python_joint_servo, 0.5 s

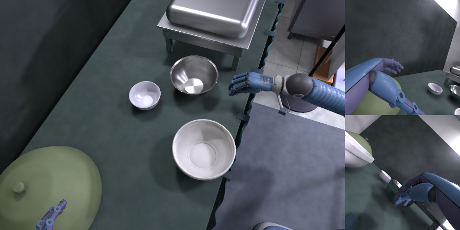R joints -1 51 24 131 47 -42 14, 637 -491 875, 67 11 -73, 72 12 68, 0, tips 15 35 144, 23 45 142, 6 45 142, -10 46 138. L joints 64 23 -14 99 69 -69 42, 840 125 1108, 7 -86 -50, -94 11 -31, 116, tips 15 27 139, 23 -111 142, 6 -111 142, -11 -111 137. Torso joints 218. Camera 611 72 1702, 23 -41 -88, -92 -38 -6
right.servo_j([-0.019, 0.884, 0.422, 2.278, 0.824, -0.735, 0.246])
right.gripper.move(0.000)
right.move_thumb(0.015, 0.035, 0.144)
right.move_index(0.023, 0.045, 0.142)
right.move_middle(0.006, 0.045, 0.142)
right.move_ring(-0.010, 0.046, 0.138)
left.servo_j([1.113, 0.408, -0.237, 1.733, 1.201, -1.201, 0.732])
left.gripper.move(0.116)
left.move_thumb(0.015, 0.027, 0.139)
left.move_index(0.023, -0.111, 0.142)
left.move_middle(0.006, -0.111, 0.142)
left.move_ring(-0.011, -0.111, 0.137)
torso.move(0.218)

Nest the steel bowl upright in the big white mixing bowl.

right.servo_j([0.071, 0.964, 0.411, 2.210, 0.894, -0.734, 0.257])
right.gripper.move(0.038)
right.move_thumb(0.015, 0.012, 0.144)
right.move_index(0.022, 0.068, 0.142)
right.move_middle(0.006, 0.064, 0.141)
right.move_ring(-0.010, 0.068, 0.137)
